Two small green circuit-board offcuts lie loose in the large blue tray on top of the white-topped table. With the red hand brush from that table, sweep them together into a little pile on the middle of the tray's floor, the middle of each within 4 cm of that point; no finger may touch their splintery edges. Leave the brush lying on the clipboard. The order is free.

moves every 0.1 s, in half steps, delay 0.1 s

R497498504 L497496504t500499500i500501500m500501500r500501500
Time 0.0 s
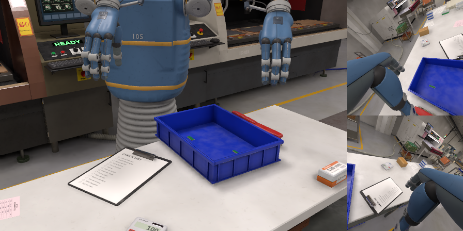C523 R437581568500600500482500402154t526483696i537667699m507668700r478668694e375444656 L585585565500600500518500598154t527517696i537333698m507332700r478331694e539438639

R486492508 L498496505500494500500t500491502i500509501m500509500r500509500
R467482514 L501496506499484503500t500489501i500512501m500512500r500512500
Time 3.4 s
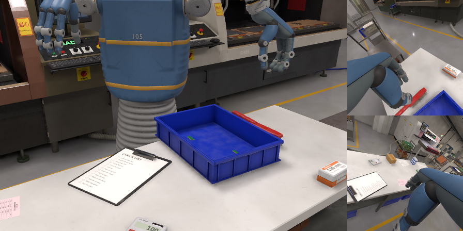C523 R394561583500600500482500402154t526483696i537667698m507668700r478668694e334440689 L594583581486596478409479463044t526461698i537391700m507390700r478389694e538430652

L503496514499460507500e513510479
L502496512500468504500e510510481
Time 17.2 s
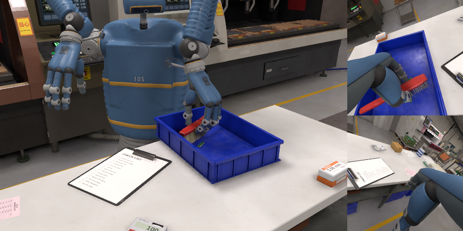C523 R394615583500600500482500402154t526483696i537667698m507668700r478668694e335494689 L517644578470595512427469561032t526454697i537396699m507396699r479398694e550487653

L472504545524512535500e671566482
L477502536520510528500e633560483
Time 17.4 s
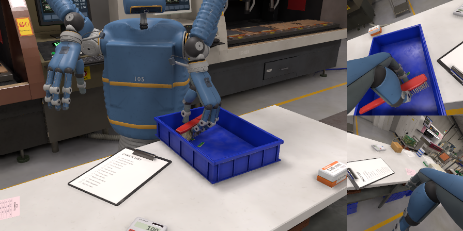C523 R394615583500600500482500402154t526483696i537667698m507668700r478668694e335494689 L514645582462590519432459561032t526454697i537396699m507396699r479398694e564491652

L483502528513506520500e591550483
L488500516509504511500e554534486
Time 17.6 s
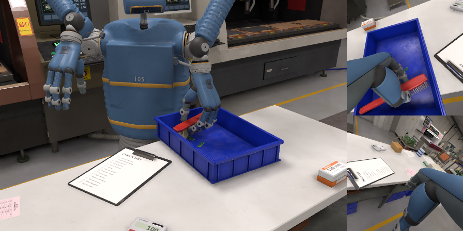C523 R394615583500600500482500402154t526483696i537667698m507668700r478668694e335494689 L512645584456587524436452560032t526454697i537396699m507396699r479398694e572495652

Le527520487
hold
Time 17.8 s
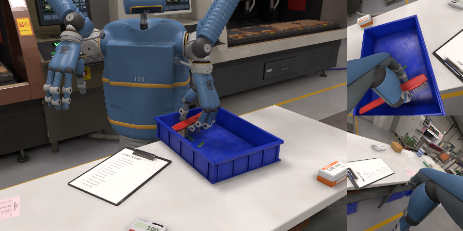C523 R394615583500600500482500402154t526483696i537667698m507668700r478668694e335494689 L512645585455586526438449560032t526454697i537396699m507396699r478398694e575496652

L499496503501500502500
hold
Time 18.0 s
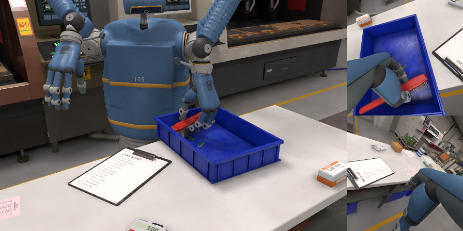C523 R394615583500600500482500402154t526483696i537667698m507668700r478668694e335494689 L511645585455585526438449560032t526454697i537396699m507396699r478398694e576497651

hold
L497506502497500495500
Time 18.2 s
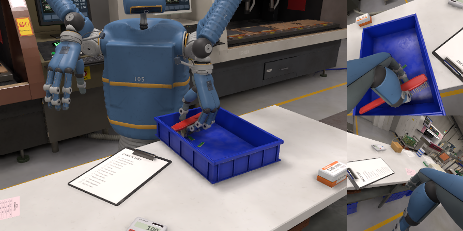C523 R394615583500600500482500402154t526483696i537667698m507668700r478668694e335494689 L512645585454585526438448560032t526454697i537396699m507396699r478398694e576497651

L493514504495502491500
L490520506495502487500
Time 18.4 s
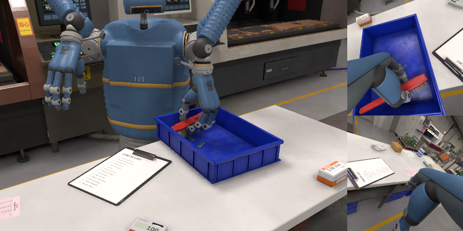C523 R394615583500600500482500402154t526483696i537667698m507668700r478668694e335494689 L511646585456586525438450560032t526454697i537396699m507396699r479398694e573496651

L493518504496502489500
L508510489497496490500
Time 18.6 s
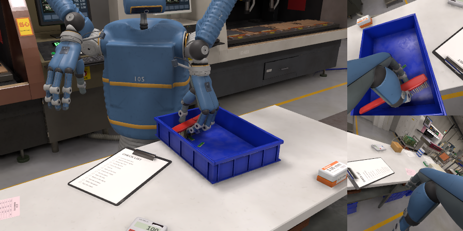C523 R394615583500600500482500402154t526483696i537667698m507668700r478668694e335494689 L511648586459588525436453561032t526454697i537396699m507396699r478398694e567494649

L526504469497490495500
L541500454499484498500
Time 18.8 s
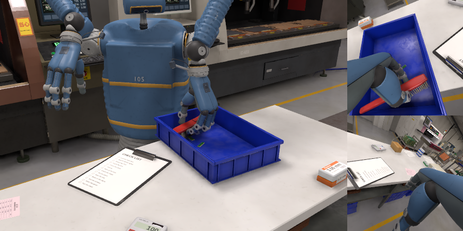C523 R394615583500600500482500402154t526483696i537667698m507668700r478668694e335494689 L511649585460589524435455561032t526454697i537397699m507396699r478398694e566494649

L548498446499478498500t498477493i499514496m500509496e509518475
L551496444499474498500
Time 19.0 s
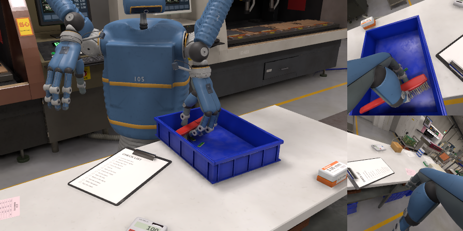C523 R394615583500600500482500402154t526483696i537667698m507668700r478668694e335494689 L516649579459589521432455557032t526454697i537397699m507396699r479398694e566495647

L552496446498470497500
L554496449498468497500
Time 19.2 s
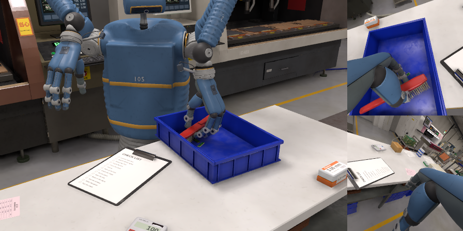C523 R394615583500600500482500402154t526483696i537667698m507668700r478668694e335494689 L520649575457589518427455552032t526454697i536397699m507397699r479398694e567496646

L559496453498466497500e490508478
L562496459498464497500e494508481
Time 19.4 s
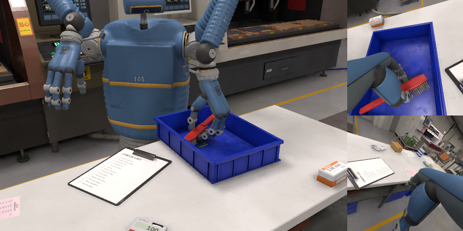C523 R394615583500600500482500402154t526483696i537667698m507668700r478668694e335494689 L524649570456589514423455545032t526454697i536397699m507397699r479398694e567496645

L562496463498464497500e493508483
L553496473498470497500e489506485
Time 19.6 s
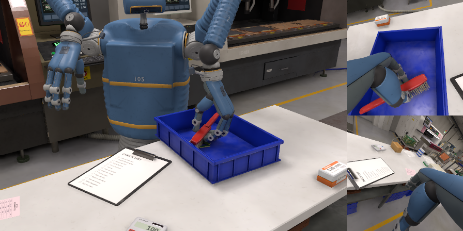C523 R394615583500600500482500402154t526483696i537667698m507668700r478668694e335494689 L529649567455589509419455537032t526454697i536397699m507397699r479398694e568497645

L540496482498478497500e490504487
L525496491498486497500
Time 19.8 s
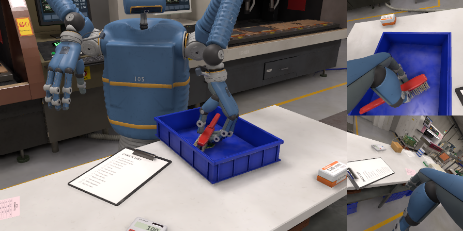C523 R394615583500600500482500402154t526483696i537667698m507668700r478668694e335494689 L533649565455589506416455531032t526454697i536397699m507397699r479398694e568497644

hold
L504498500
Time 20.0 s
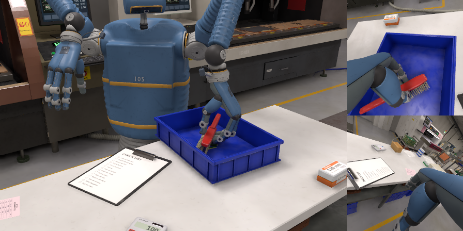C523 R394615583500600500482500402154t526483696i537667698m507668700r478668694e335494689 L534649564455589504415456529032t526454697i536397699m507397699r479398694e568497644

hold
hold
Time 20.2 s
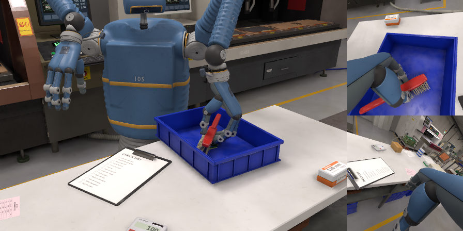C523 R394615583500600500482500402154t526483696i537667698m507668700r478668694e335494689 L535649564455589504415456529032t526454697i536397699m507397699r479398694e567497644

hold
L485486506
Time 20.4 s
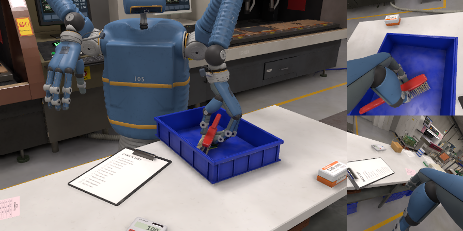C523 R394615583500600500482500402154t526483696i537667698m507668700r478668694e335494689 L535649564456589504415456529032t526454697i536397699m507397699r479398694e567497644

L474470510
L472436511
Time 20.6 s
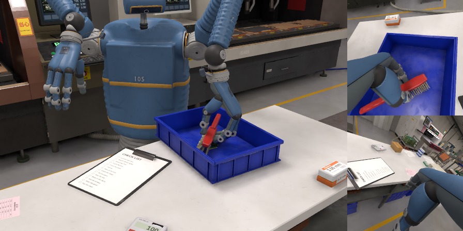C523 R394615583500600500482500402154t526483696i537667698m507668700r478668694e335494689 L533648564456589504415456529032t526454697i536397699m507397699r479398694e566496645

L477400508e513480548
L482372501e523480558
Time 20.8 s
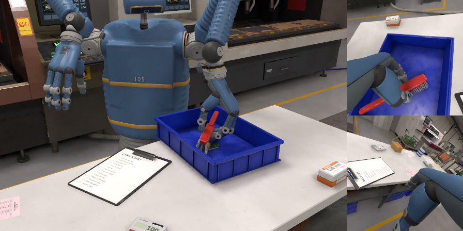C523 R394615583500600500482500402154t526483696i537667698m507668700r478668694e335494689 L531643565456590504414457529032t526454697i536397699m507397699r479398694e566493649

L479360491e520484553
L456374470501500497500e488486520
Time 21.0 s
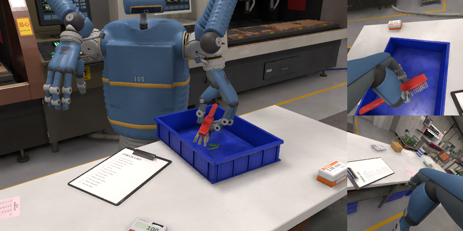C523 R394615584500600500482500402154t526483696i537667698m507668700r478668694e335494689 L530632564457590503414458529032t526454697i536397699m507397699r479398694e567491655

L427396451500500496500e454492482
L400430432499500494500e419498445
